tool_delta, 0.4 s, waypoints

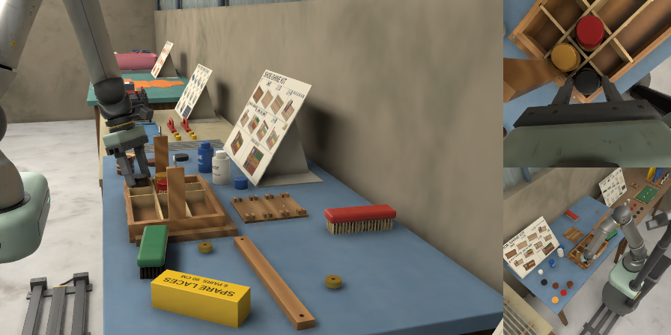R -279 384 1225, 27 96 -11, -38 0 -92, 56. Base. Camera 441, 0 28 96, 100 0 0

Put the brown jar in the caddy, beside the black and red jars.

R502500494500500500507 B500500500
